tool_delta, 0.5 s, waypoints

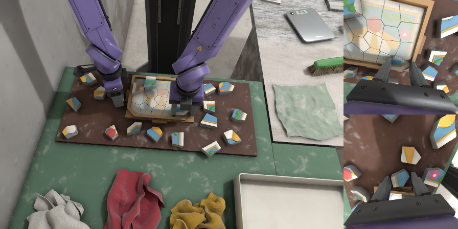R -151 668 427, 0 100 0, -27 0 96, 55. L 69 657 371, 0 100 0, 100 0 -6, 49. Camera 704, 4 88 47, 100 -5 0

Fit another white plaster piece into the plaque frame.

R499500484500500500481 L500500492500500500504
